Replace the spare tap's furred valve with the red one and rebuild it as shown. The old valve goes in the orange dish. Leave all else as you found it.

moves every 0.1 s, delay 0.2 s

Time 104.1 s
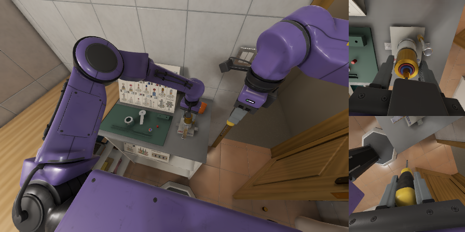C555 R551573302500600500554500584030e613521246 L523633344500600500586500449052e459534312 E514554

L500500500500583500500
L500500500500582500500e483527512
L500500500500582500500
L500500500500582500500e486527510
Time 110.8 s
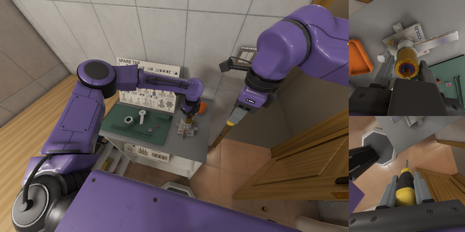C555 R551573303500600500554500584030e613521246 L523633344500600500417500444052e447551320 E514554

L500500500500582499500
L500500500500582499500e493524503
L500500500500574500460
L500500499500533500460e498510501
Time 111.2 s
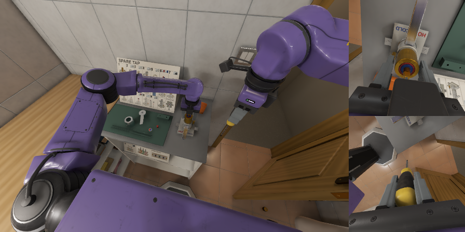C555 R551573303500600500554500584030e613521246 L523633344500600500405500530052e444559322 E514554

L500500500500484500460
L500500500500444500490e504487499
L500500500500425500490
L500500500500419500490e506478497
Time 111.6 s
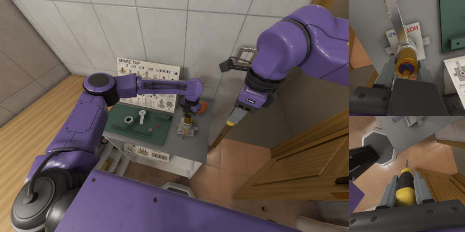C555 R551573303500600500554500584030e613521246 L523633344500600500419500558044e443563322 E514554

L500500500500417500500
L500500500500417500500e507476495
L500500500500417500500
L500500500500418500500e510477494
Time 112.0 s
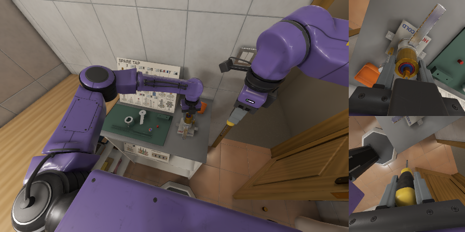C555 R551573303500600500554500584030e613521246 L523633344500600500406500465044e445554321 E514554

L500500500500418500500
L500500500500418501500e513477492
L500500500500417500500
L500500500500417500500e516476489
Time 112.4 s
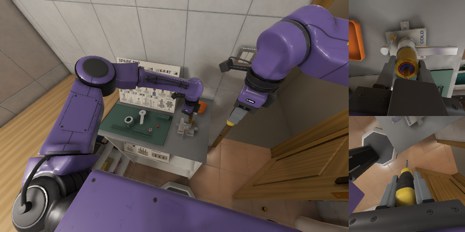C555 R551573303500600500554500584030e613521246 L523633344500600500458500409044e448548320 E514554

L500500501500417500500
L500500501500418500500e519477487
L500500501500418500500
L500500501500418500500
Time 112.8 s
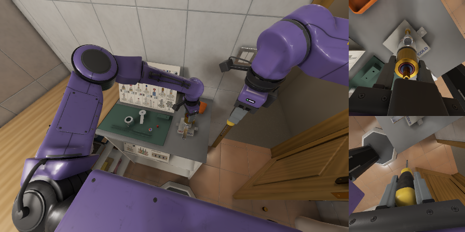C555 R551573303500600500554500584030e613521246 L523633344500600500546500411044e452540316 E514554

L500500501500417500500e524479483
L500500502500417500500
L500500502500417500500
L500499502500418500500e526484480
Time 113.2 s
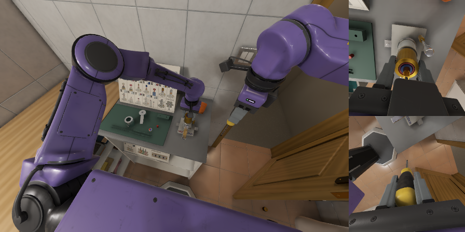C554 R551573303500600500554500584030e613521246 L523633343500600500598500480044e459533311 E514554

L499499502500418500500
L499499502500418500500
L499499502500422500500
L499499502501442501500e520494484
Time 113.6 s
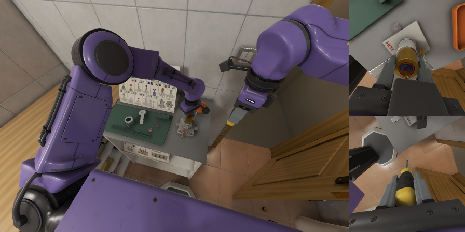C554 R551573303500600500554500584030e613521246 L523633343500600500577500564044e467528305 E514554

hold
L499499502501487501500
hold
hold
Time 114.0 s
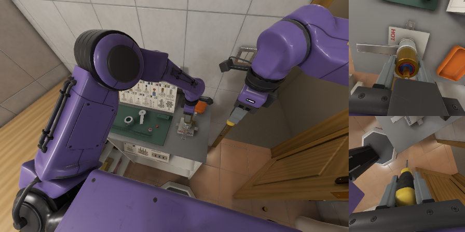C554 R551573303500600500554500584030e613521246 L523633343501600500525500597044e474525300 E514554

hold
L500500500500500500500
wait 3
L500500500500500500500
hold
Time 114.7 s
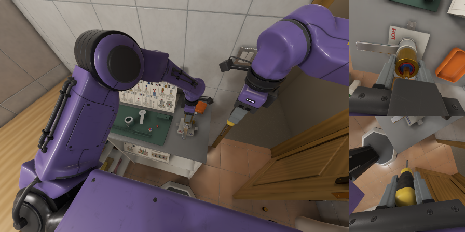C555 R551573303500600500554500584030e613521246 L523633343501600500523500597044e474525300 E514554

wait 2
L499500501500527501510
L499500501500552501508
L499500501500573501500e475509520
L499500501500580500500
L500500500500581500500
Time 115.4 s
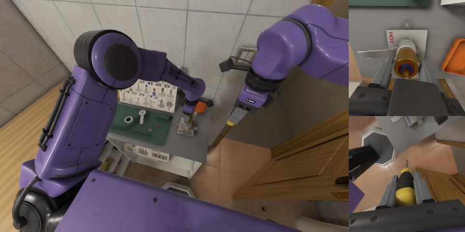C555 R551573303500600500554500584030e613521246 L523633343500600500560500580052e471526302 E514554

L500500500500582500500e472516521
L500500500500582500500
L500500500500582500500
L500500500500582500500e475523519
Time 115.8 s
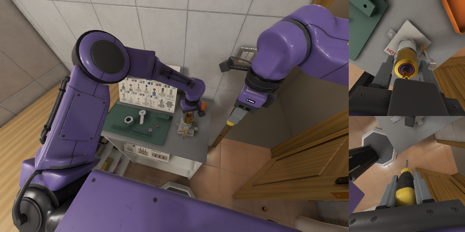C555 R551573303500600500554500584030e613521246 L523633343500600500599500514052e465529307 E514554

L500500500500582500500
L500500500500582500500
L500500500500582500500e480526515
L500500500500582500500
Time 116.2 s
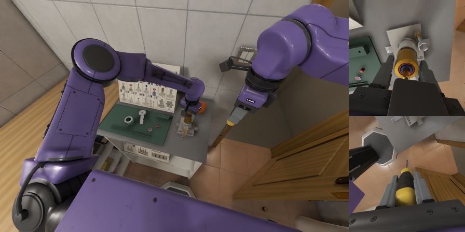C555 R551573303500600500554500584030e613521246 L523632344500600500573500431052e456536314 E514554

L500500500500582500500
L500500500500582500500e485525510
L500500500500583500500
L500500500500583500500e487526508
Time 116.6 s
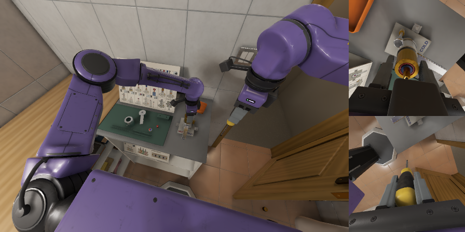C555 R551573303500600500554500584030e613521246 L523633344500600500481500402052e449545319 E514554

L500500500500583500500e489526507
L500500499500582500500
L500500500500582500500e491526505
L500500500500582500500
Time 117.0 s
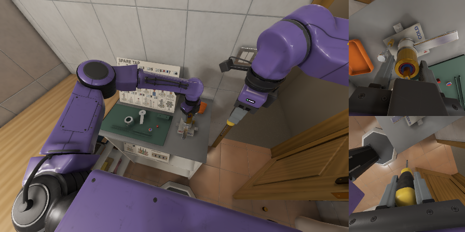C555 R551573303500600500554500584030e613521246 L523633344500600500417500445052e446552320 E514554

L500500500500582500500e494526504
L500500500500582500500
L500500500500574500460
L500500500500533500460e496509500
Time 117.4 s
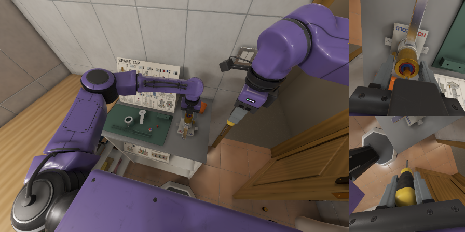C555 R551573303500600500554500584030e613521246 L523633344500600500405500530052e444559322 E514554

L500499500500484499460
L500499500500443500490e503488499
L500499500500424500490
L500499500501419500490
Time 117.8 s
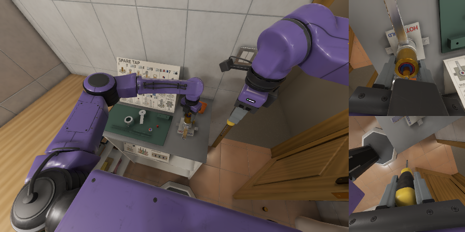C555 R551573303500600500554500584030e613521246 L523632344500600500419500559045e443563322 E514554

L500499500501418500500e506476496
L500499500501418500500
L500499500500417500500e508477495
L500499500500417500500
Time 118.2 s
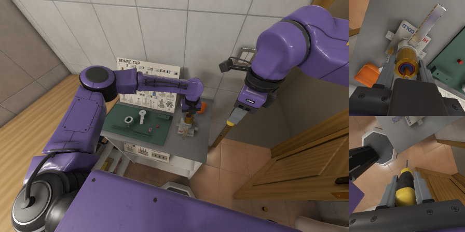C555 R551573303500600500554500584030e613521246 L523633344500600500403500476045e445556322 E514554

L500499500500417500500e511476493
L500499500500418500500
L500499500500418501500e514476491
L500499500500418501500
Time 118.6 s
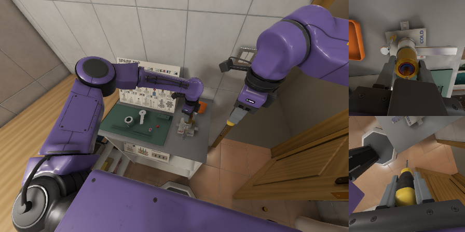C555 R551573303500600500554500584030e613521246 L523632344500600500469500405045e448547319 E514554

L500499501500417501500e518475488
L500499501500417500500
L500499501500417500500e520477486
L500499501501417500500
